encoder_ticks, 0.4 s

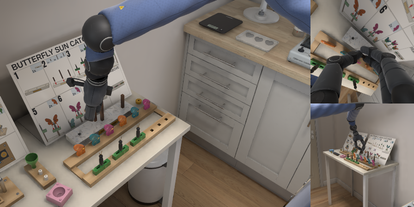R joints 104 -1 -110 90 -70 -8 -143, 803 208 134, 36 -1 -93, 75 -59 30, 0, tips 0 -11 176, 15 4 175, -15 12 178. Torso joints 736. Base. Camera 10 489 844, 65 -43 -63, -52 -85 6
3229,2034,792,3075,1247,1959,426,0,0,-11,176,15,4,175,-15,12,178,736,0,0,2048

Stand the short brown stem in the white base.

3190,1967,773,2972,1270,1952,404,0,0,-3,172,15,3,174,-15,0,173,736,0,0,2048
